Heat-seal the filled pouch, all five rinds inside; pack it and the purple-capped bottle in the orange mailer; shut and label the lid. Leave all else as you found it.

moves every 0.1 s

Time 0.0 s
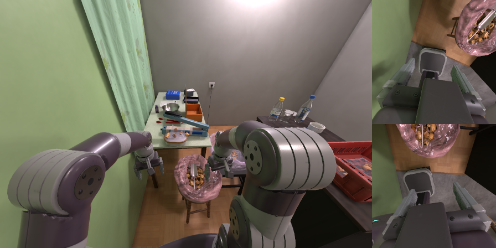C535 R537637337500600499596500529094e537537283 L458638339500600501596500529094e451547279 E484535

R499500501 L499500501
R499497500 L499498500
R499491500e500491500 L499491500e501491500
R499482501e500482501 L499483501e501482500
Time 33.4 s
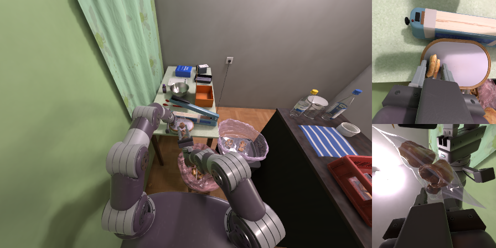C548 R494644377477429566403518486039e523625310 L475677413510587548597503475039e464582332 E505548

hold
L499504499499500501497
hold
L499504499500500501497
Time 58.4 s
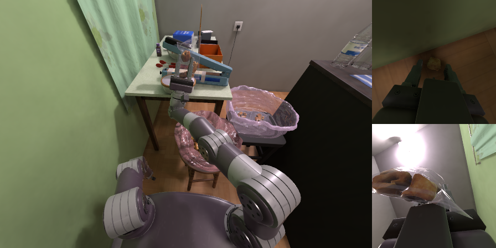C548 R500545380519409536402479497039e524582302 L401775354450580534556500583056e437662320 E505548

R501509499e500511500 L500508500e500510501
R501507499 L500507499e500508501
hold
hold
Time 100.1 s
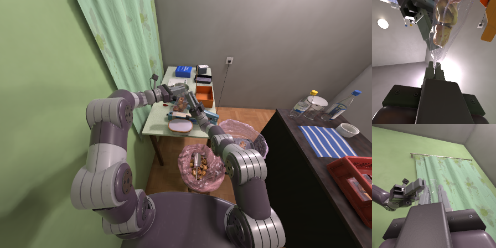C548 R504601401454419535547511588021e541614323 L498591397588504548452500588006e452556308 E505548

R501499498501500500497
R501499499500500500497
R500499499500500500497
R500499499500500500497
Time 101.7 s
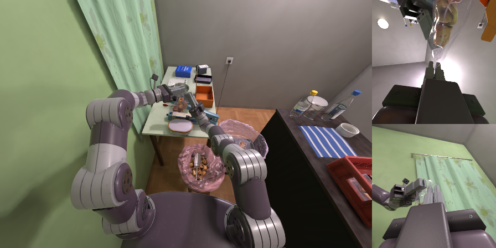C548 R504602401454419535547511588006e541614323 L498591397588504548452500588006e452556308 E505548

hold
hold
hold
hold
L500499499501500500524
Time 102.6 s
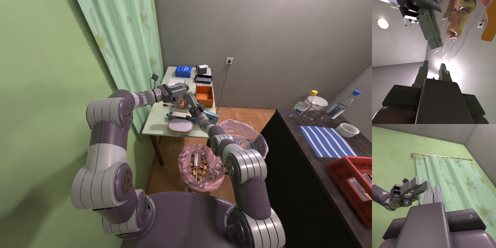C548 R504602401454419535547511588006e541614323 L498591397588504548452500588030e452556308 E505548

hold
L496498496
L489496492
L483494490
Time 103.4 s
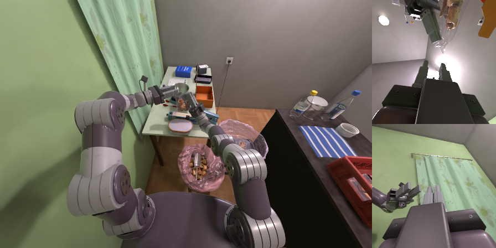C548 R504602401453419535547511588006e541614323 L487589392588499548452500588030e448555305 E505548

R502493497500503495500 L486504500506502489500
R503490496500504493500 L487506502507502485503
R504490495500505493500 L486508503508502483500
R504491495500505493500e506485490 L486509504509502482504
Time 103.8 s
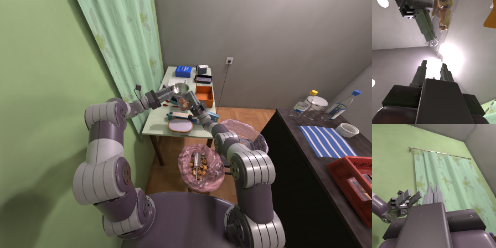C548 R505598400448424539554507584006e543607320 L481592393587476544455501589041e444563313 E505548

R503490494499505492500e506485489 L486510504509502482500
R504490494499504492500e506483489 L486510504508502481503
R504489494500504492500e504490495 L486509503509501481500e495535528
R503493496500504494500 L486510503509501481503
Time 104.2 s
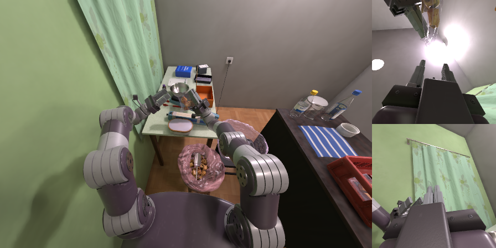C548 R506595398442430543559501581006e546600315 L475596395578449537458501591047e442578323 E505548

Re502493497 L485510504509502482500
L485511504508502483503
L487510504507501484500
L489507502506501485500
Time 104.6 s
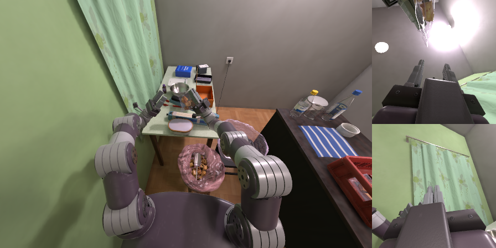C548 R506594398442431544560500580006e546598314 L468600397564429528460500592050e442594330 E505548

L493504499504501490500
hold
Le502513495
hold
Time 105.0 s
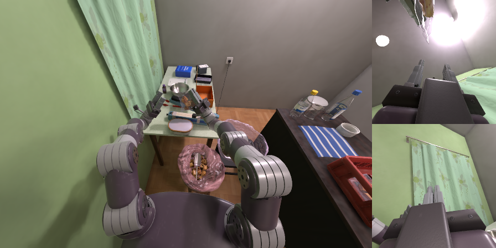C548 R506594398442431544560500580006e546598314 L467601397560424526461500592050e443604328 E505548

hold
hold
hold
hold
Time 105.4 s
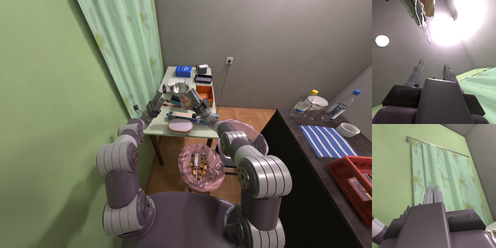C548 R506594398442431544560500580006e546598314 L467601397560424526461500592050e443604328 E505548

Re500500501 L501498498e501507496
hold
hold
L501498499
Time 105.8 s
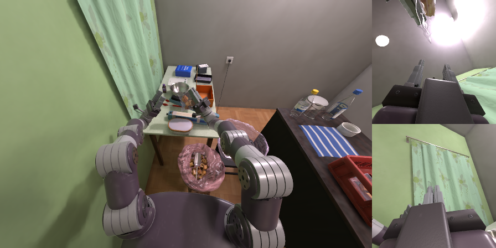C548 R506593398442431544560500580006e546596314 L467600397560424526461500592050e444604327 E505548

hold
L504501500500500498500
L512505500500500494500
L518509501499500491500
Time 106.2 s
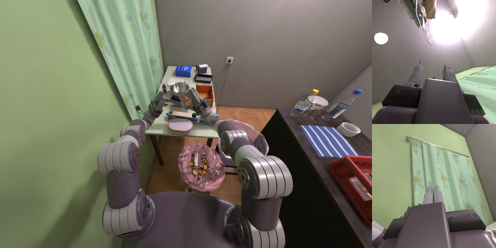C548 R506593398442431544560500580006e546597314 L470601397556421526461503592050e446606328 E505548

L521511502498500489500
L520510502498500489500
L520509501498500490500
L519505501498500491500
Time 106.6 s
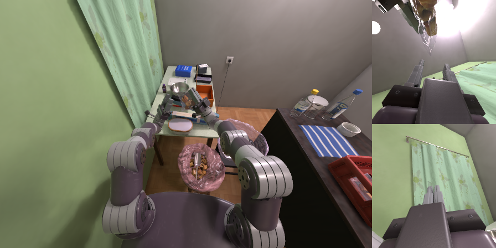C548 R506593398442431544560500580006e546597314 L478606399543414528463511592050e454612329 E505548

L519499500499500493500
L519494499500500496500
L518491498500500497500
L516490498
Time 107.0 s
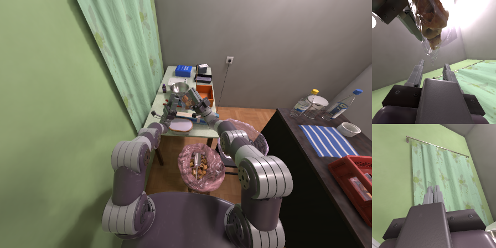C548 R506593398442431544560500580006e546597314 L486604399537412528463514592050e460612329 E505548

L515491498
L513491499
L513492499
L510493498
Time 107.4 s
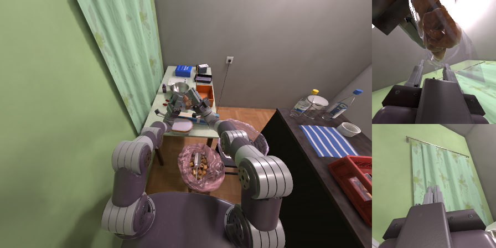C548 R506593398442431544560500580006e546597314 L491600399537412528463514592050e463610329 E505548

L506496498
hold
Le499511491
L500499499500500500497
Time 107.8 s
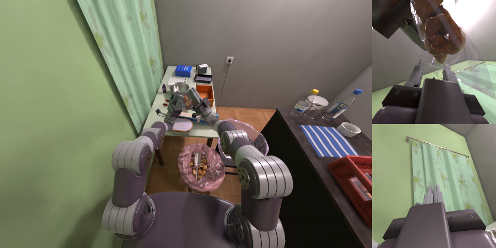C548 R506593398442431544560500580006e546597314 L492600399537412528463514592050e464610328 E505548

hold
L500498498500500500497
hold
L500499499500500500497
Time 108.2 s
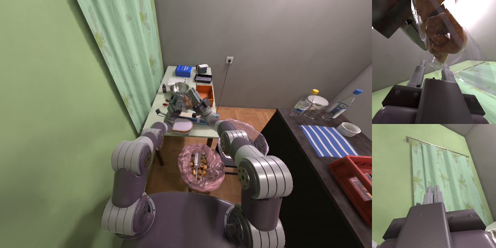C548 R506593398442431544560500580006e546597314 L492600399537412529463514592040e464610327 E505548

L500499499
L500499499500500500497
hold
L500499499500500500497
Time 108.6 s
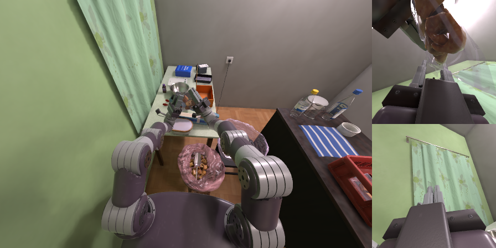C548 R506593398442431544560500580006e546597314 L492600399537412529463514592034e464610327 E505548

hold
L500499499500500500497
hold
L500498498500500500497
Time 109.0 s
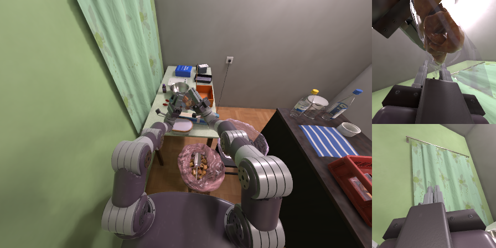C548 R506593398442431544560500580006e546597314 L492600399537412529463515592028e464610328 E505548

hold
L500499498500500500497
hold
L500499499500500500497
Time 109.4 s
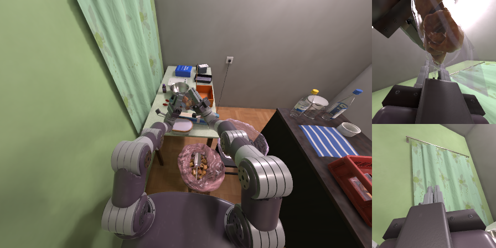C548 R506593398442431544560500580006e546597314 L492600399537412529463515592022e464610327 E505548

hold
L500499499500500500497
hold
L500499499500500500497
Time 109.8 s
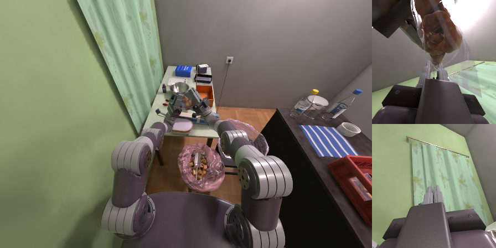C548 R506593398442431544560500580006e546597314 L492600399537412529463515592016e464610327 E505548

hold
L500499499501500500497
hold
L500499498500500500497
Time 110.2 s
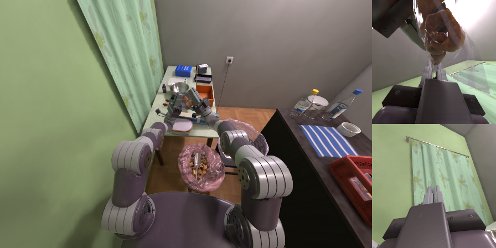C548 R506593398442431544560500580006e546597314 L492600399537412528463514592011e464610328 E505548

hold
L501498499500500500497
hold
L500499499500500500497
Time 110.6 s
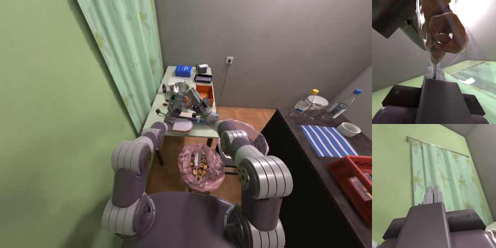C548 R506593398442431544560500580006e546597314 L492600399537412529463514592006e464610328 E505548

hold
hold
L500499498500500500507
hold
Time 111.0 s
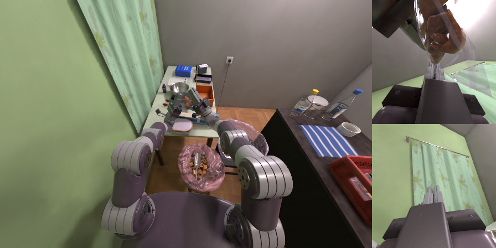C548 R506593398442431544560500580006e546597314 L492600399537412529463515592006e464610327 E505548

hold
hold
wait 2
R500501498 L499497500501500503500
R500502498 L498496500501500505500
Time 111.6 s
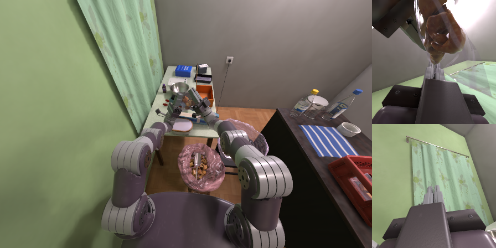C548 R506593398442431544560500580006e546597314 L492600399539412529463514592006e463610327 E505548

R500503499 L498496500501500506500
R500503499 L498497500501500506500
R500504498 L498496500501500507500
R500503498 L498496500501500507500
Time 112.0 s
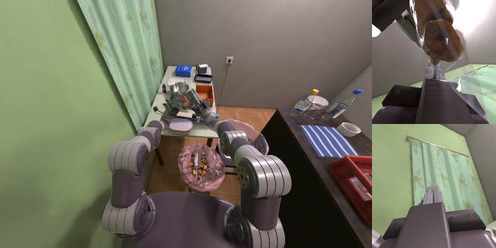C548 R506595398442431544560500580006e546598315 L491599399546416528462509592006e461608327 E505548

R500503498 L498496500501500506500
R500503499 L498496500502500506500
R500502499 L498496500502500507500
L497496501501500507500
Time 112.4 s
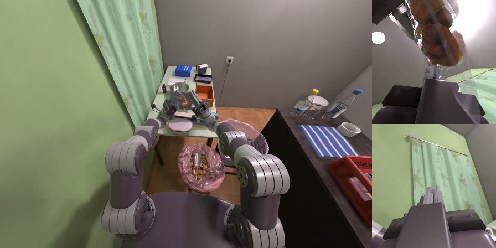C548 R506597398442431544560500580006e546599315 L490597400554420526461504592006e458606327 E505548

L498496500501500506500
L498496500501500506500
hold
L499498499
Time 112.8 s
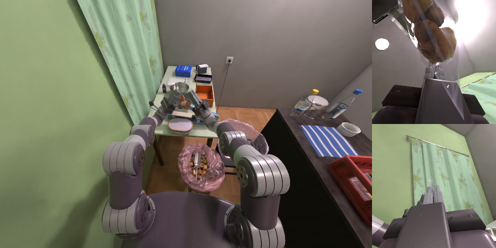C548 R506596398442431544560500580006e546599315 L489596400560424525461500592006e455604327 E505548

hold
hold
R497515500494500502500 L495515500494500501500
R491531501488500503500 L490531501488500502500
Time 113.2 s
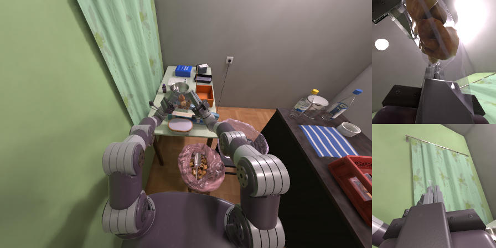C548 R505599398443432546560503580006e545599315 L489598401561425527461502592006e455604327 E505548

R488540502485500504500 L487540502484500502500
R488541502484500504500 L487540502484500503500
R490538503483501505500e494505500 L490538503484500503500e493511492
R493535505483501505500 L493535504483500503500
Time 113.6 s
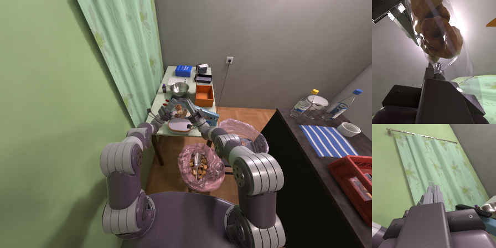C548 R501615399447441560559525577006e541603315 L484615402563436543461522589006e452608325 E505548

R497530507483501504500 L497529507482499503500
R500526509482501504500e496501498 L500525509482499503500
R502523510482501505500e497500497 L502523510482500503500
R502523511482501505500 L502524511481500504500
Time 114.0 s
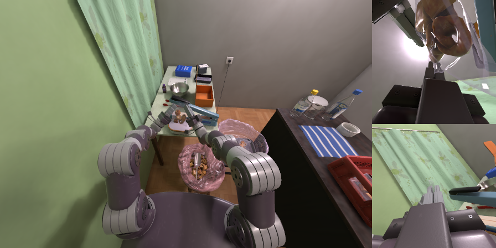C548 R500628403451454574558547567006e539605314 L483627406565451558460543581006e450608324 E505548

R502523511482501504500 L502523511481500504500
R503522511481502504500 L503522510482500503500
R503521510481502504500 L503521509482500503500
R502520510481501504500 L503522509481500504500
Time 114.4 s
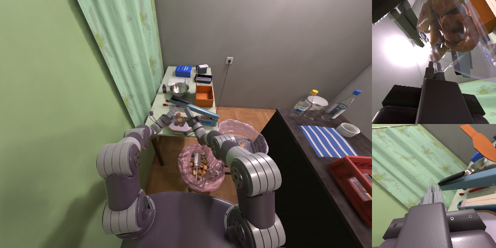C548 R501638408455473585556566551006e538603314 L484638411567471568458561567006e450605324 E505548

R502520510482501504500 L502520509481499504500
R502520510481501504500 L502519510481499504500
R502519509482501504500 L502519509482500503500
R502520509481501503500 L502520509481500503500
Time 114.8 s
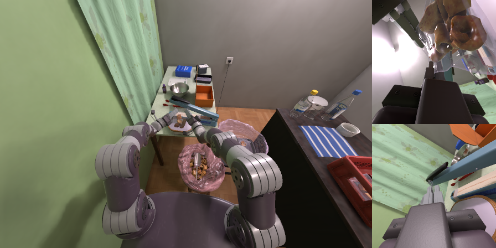C548 R501647413457493590552580531006e537600315 L484646415567493574454574549006e450601325 E505548

R503521510481501503500 L502521510481500504500
R503522511481501503500 L502522511481500504500
R503525513482500503500 L502525513482500503500
R503526515482500503500 L502526515482499503500
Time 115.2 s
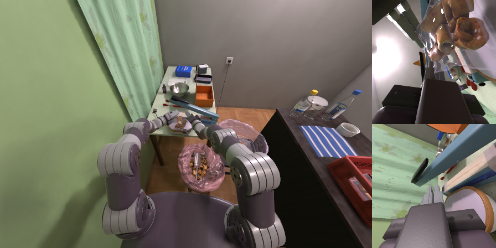C548 R502656418458515589548587508006e538599318 L485656421568516572451583528006e451601328 E505548

R504527517483500502500 L503527517483499503500
R505526519486500502500 L504526519486500503500
R505525521490500501500 L505525523491500502500
R505523523494500501500 L505522526494500502500
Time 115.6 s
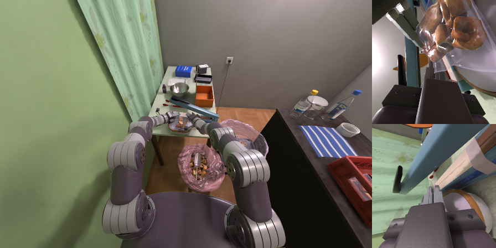C548 R503668426457532584546588490006e538605325 L487668429567532567448585511006e452608335 E505548

R505517522 L504517525
R504511519499500500500 L503511522
R504506518 L504507519
R503504516 L504504516
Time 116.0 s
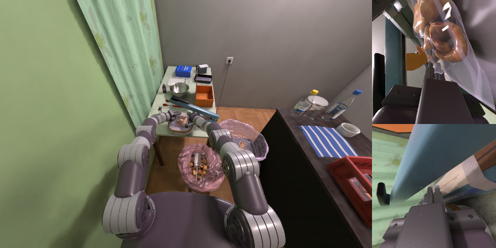C548 R505674435457535583546588487006e539615330 L488674439566535566447585508006e453621340 E505548

R502502510 L503502509
hold
L501500499501500499500
hold
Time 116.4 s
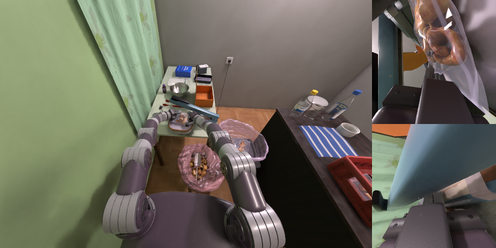C548 R505675438457535583545588487006e540619332 L488674442566536566447584508006e453625341 E505548

hold
R501499501500502500500 L502501501
R501500504500504500500 L502501503
R501500506500505500500 L502502505
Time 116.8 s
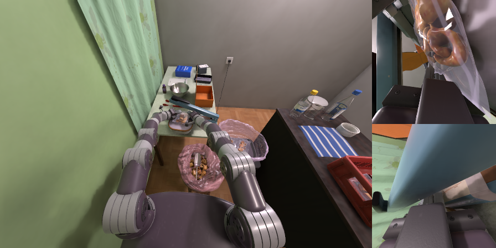C548 R505675440459535585545588486006e539620332 L488675443566536566447584507006e453627341 E505548

R501500505500505500500 L502502504
hold
hold
R501500499
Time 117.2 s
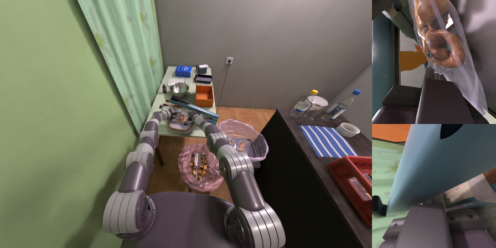C548 R506675441463535586544588484006e538622331 L488675445566536566446584507006e453631341 E505548

hold
hold
hold
R500497499501500500510 L502499498502500498510
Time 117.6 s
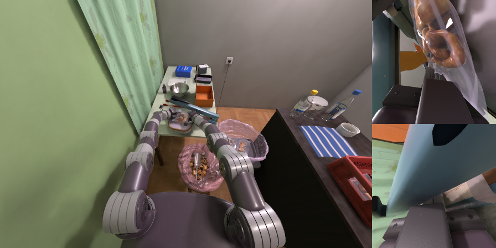C548 R506675441463535586545588484006e538622331 L488675445566536566446584507006e453631341 E505548

R500496499501500500508 L502498498502500498508
hold
R502498498 L500500497
R508496494 L493498495
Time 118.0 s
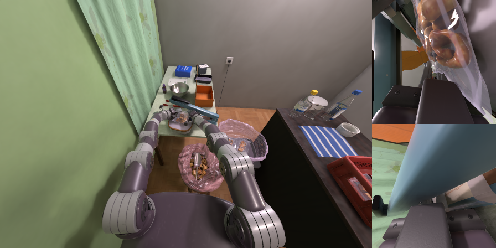C548 R506675441463534586545588484014e538622331 L488674445566535567448585508014e453631341 E505548

R516494490 L483496494
R519493487 L478494492
R520491486500500501500 L477492491
R521487482 L478488487
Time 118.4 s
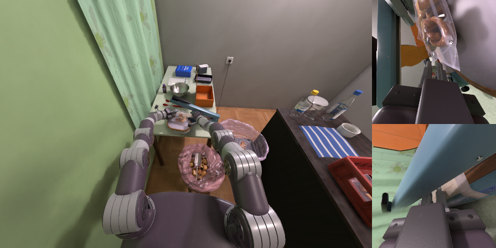C548 R514673435463535586544588484013e542614329 L479672442566534567448585508014e449625340 E505548

R521483477 L477485482
R520479472 L476483478
R517482472 L477483478
R511486482e506485490 L486488485
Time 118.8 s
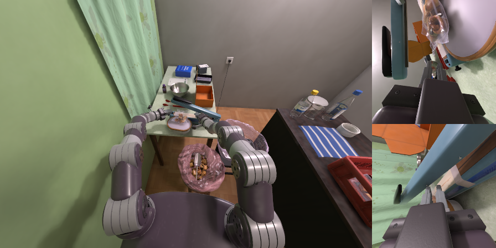C548 R521667425463534586544588484014e546602324 L469666435566534567448585508014e443612338 E505548

Re502496495 L496495493
hold
L501500500
hold
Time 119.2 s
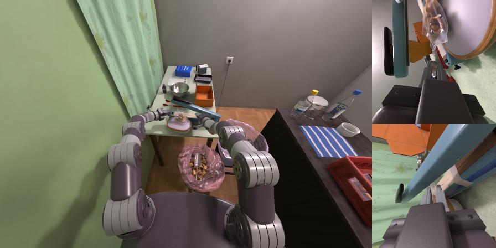C548 R521667424463534586544588484014e547600323 L469666434566534567448585508014e442611337 E505548

hold
R500497498 L500497498
hold
L500498499
hold
